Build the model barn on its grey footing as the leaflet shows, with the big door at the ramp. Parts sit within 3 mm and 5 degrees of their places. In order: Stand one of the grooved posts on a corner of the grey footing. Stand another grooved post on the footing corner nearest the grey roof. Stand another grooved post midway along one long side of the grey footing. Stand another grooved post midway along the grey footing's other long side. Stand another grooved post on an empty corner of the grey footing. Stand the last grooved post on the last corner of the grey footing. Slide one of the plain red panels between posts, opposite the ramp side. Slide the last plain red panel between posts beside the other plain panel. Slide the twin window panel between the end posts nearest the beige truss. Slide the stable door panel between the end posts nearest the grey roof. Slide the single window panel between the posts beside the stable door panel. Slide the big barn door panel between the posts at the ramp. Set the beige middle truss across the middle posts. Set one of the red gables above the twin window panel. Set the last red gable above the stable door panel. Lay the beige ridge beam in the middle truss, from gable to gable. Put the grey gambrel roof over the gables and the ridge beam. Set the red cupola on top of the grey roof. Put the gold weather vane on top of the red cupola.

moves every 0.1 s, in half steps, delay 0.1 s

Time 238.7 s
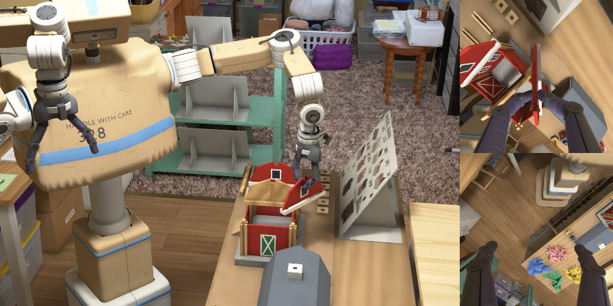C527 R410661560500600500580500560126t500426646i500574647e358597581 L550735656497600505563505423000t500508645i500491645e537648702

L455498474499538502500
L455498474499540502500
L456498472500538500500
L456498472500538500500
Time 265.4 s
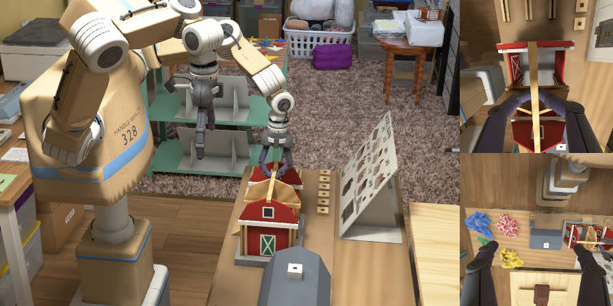C527 R486661582500600500514500599124t500429646i500570647e435597560 L530737675495600497599504485006t500509645i500487646e496644712

Rt500509499i500490499 Lt500503500i500497500
Rt500507500i500489500 Lt500505500i500496500
Rt500506500i500489500 Lt500518500i500485500
Rt500506500i500488500
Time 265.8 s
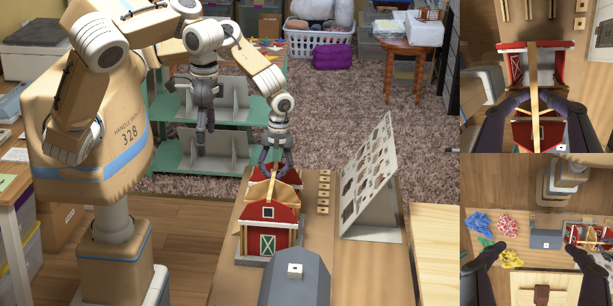C527 R486661582500600500514500599097t500442646i500555647e435597560 L531737675495600497599504485015t500514645i500482646e496645712

Rt500506500i500489500 Lt500511500i500492500
Rt500507500i500490500
Rt500508500i500495500
Rt500508500i500497500
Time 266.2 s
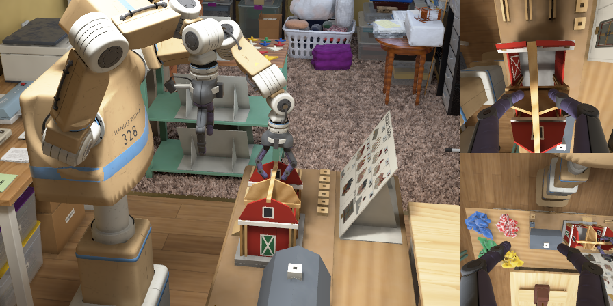C527 R486661582500600500513500599076t500450646i500542647e435597560 L531737675495600497599504485040t500528646i500472646e496644712

Rt500508500i500498500
Rt500501500i500490499
Rt500501500i500499500
Rt500505499i500494499
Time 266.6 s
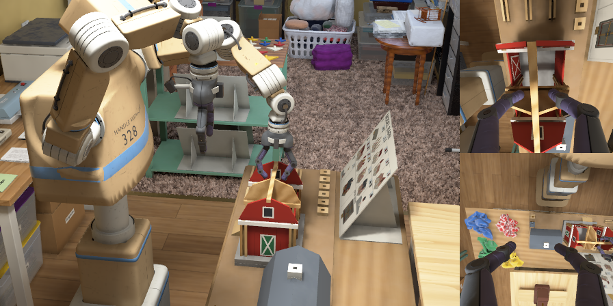C527 R486661582500600500514500599063t500457646i500537646e435597560 L531737675495600497599504486040t500528646i500472646e496644712

Rt500503500i500504500
hold
hold
L497494503
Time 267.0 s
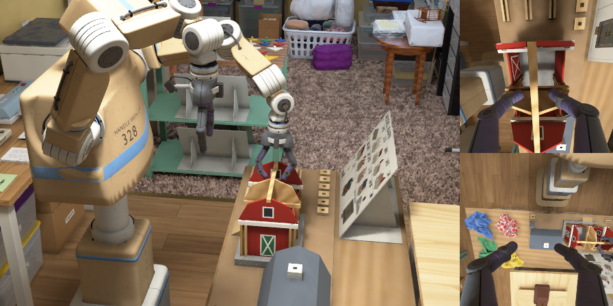C527 R486661582500600500514500599063t500460646i500539646e435597560 L531737675495600497599504486040t500528646i500472646e496644712

L492472514
L484450526
L472438552501500498500
L463438575502500499500
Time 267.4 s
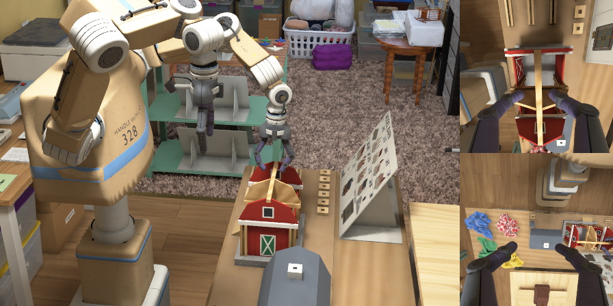C527 R486661582500600500513500599064t500460646i500540646e435597560 L529730679496600497599504485040t500528646i500472646e495640716

L457440588502500499500e473448586
L455444589502500499500
L452444590502500499500
L455446589
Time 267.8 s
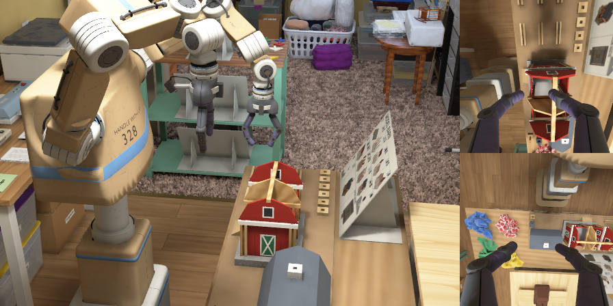C527 R486661582500600500514500599064t500460646i500540646e435597560 L520718697499600498599501485040t500528646i500472646e489629735

L455448589502500501500
L456452585502500499500
L463458570
L473470548
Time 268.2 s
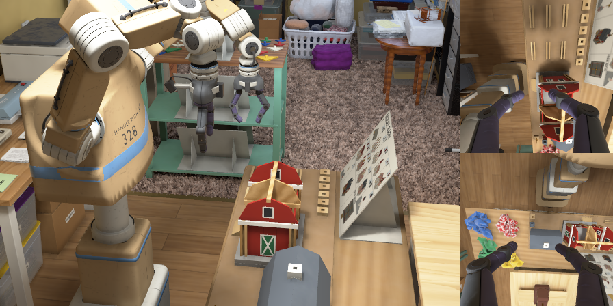C527 R486661582500600500514500599064t500460646i500540646e435597560 L511707716501600499599499486040t500528646i500472646e477624754

L484482525
hold
hold
hold
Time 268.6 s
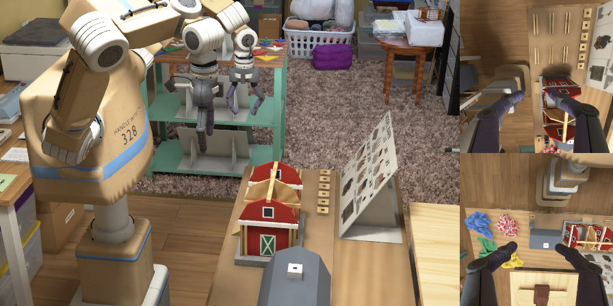C527 R486661582500600500514500599064t500460646i500540646e435597561 L509705720500600499599500486040t500528646i500472646e473623760

hold
hold
R494496498
R492496498
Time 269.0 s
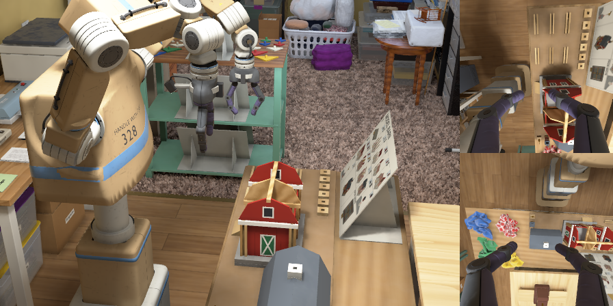C527 R486661582500600500513500599064t500460646i500540646e435597560 L509705720500600500599500486040t500528646i500472646e473623760

hold
hold
B500500501
B501506505
B502518515
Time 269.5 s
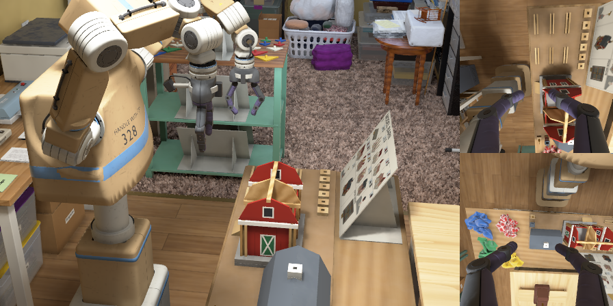C527 R485660582500600500513500599064t500460646i500540646e434597560 L509705720500600500599500486040t500528646i500472646e473623760

B504533527
L500502515500500500500 B505544537
B506553544
L497498503 B506557547
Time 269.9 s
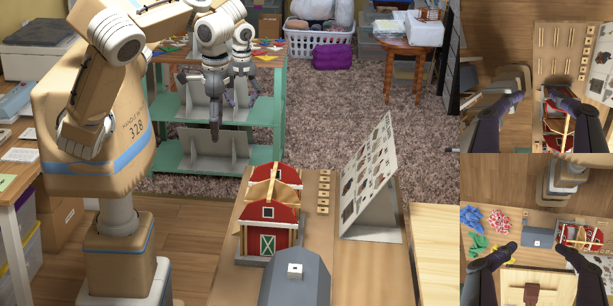C527 R495660605500600500504500600064t500460646i500540646e449597583 L506705745500600500600500495040t500528646i500472646e465623785

B506555545
B506550541
B505542534
B503527523
